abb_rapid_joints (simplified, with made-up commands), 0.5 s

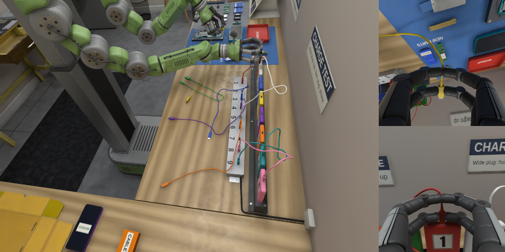R joints -24 26 12 54 85 28 -10, 801 9 190, 100 -1 3, -1 -100 0, 0, tips 18 -6 130, 18 5 130, -18 12 130, -18 -12 129. L joints 10 5 25 102 147 121 24, 598 250 138, 57 -5 -82, 28 95 13, 0, tips 18 6 130, 18 -5 131, -18 -13 129, -18 11 130. Torso joints 676. Base. Camera 709 -840 756, -21 59 -78, 98 17 -14
T_ROB_R: MoveAbsJ [-23.8,26.4,12.2,54.2,84.8,28.0,-9.8], v10, fine, tool0;
T_ROB_R: g_MoveTo 0.0;
T_ROB_R: Set_thumb [18.1,-5.6,130.0];
T_ROB_R: Set_index [18.4,5.0,130.3];
T_ROB_R: Set_middle [-18.4,11.7,129.6];
T_ROB_R: Set_ring [-18.4,-11.6,129.4];
T_ROB_L: MoveAbsJ [9.7,5.1,25.1,101.7,146.6,121.5,23.7], v10, fine, tool0;
T_ROB_L: g_MoveTo 0.0;
T_ROB_L: Set_thumb [18.3,6.5,130.5];
T_ROB_L: Set_index [18.4,-5.5,131.0];
T_ROB_L: Set_middle [-18.4,-12.5,128.7];
T_ROB_L: Set_ring [-18.4,10.8,129.7];
Set_torso [676.4];
Set_base [0.0,0.0,0.0];

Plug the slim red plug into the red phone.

T_ROB_R: MoveAbsJ [-23.8,25.2,13.7,54.2,87.2,28.1,-12.3], v20, fine, tool0;
T_ROB_R: Set_thumb [18.1,-0.1,122.5];
T_ROB_R: Set_index [18.4,-7.0,117.8];
T_ROB_R: Set_middle [-18.4,-3.3,118.6];
T_ROB_R: Set_ring [-18.4,2.9,118.4];
T_ROB_L: MoveAbsJ [9.7,5.3,25.1,101.4,146.6,121.6,23.6], v10, fine, tool0;
T_ROB_L: Set_thumb [18.5,-15.4,110.6];
T_ROB_L: Set_index [18.4,26.9,98.8];
T_ROB_L: Set_middle [-18.4,17.9,103.7];
T_ROB_L: Set_ring [-18.4,-20.1,102.7];
Set_torso [675.5];
